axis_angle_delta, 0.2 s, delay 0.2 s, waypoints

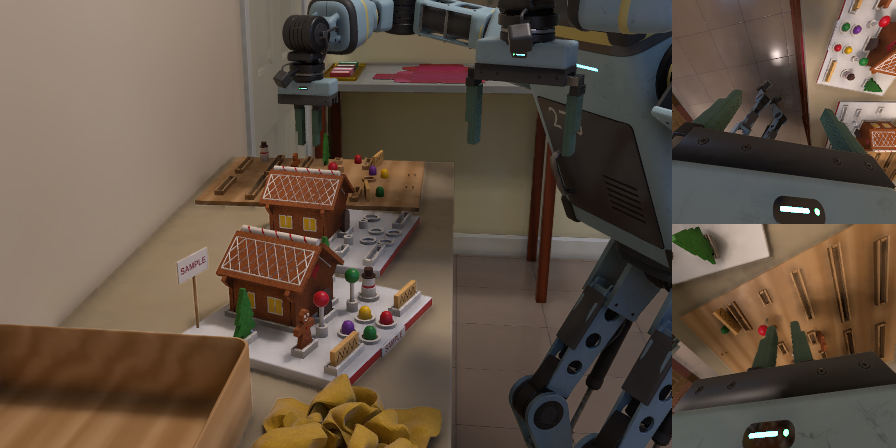R 477 -388 122, 0 1 -100, 79 -61 0, 20. L 401 272 265, 0 0 -100, 64 -77 0, 110. Base. Camera 920 1105 501, -30 -89 -34, -95 32 -1

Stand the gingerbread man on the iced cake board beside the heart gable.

right position: 0.0 -9.5 0.0; rotation: -0.92 -0.35 0.16 0.6
left position: 0.0 0.0 0.0; rotation: -0.05 0.92 -0.40 0.6
base: 0.0 0.0 0.0
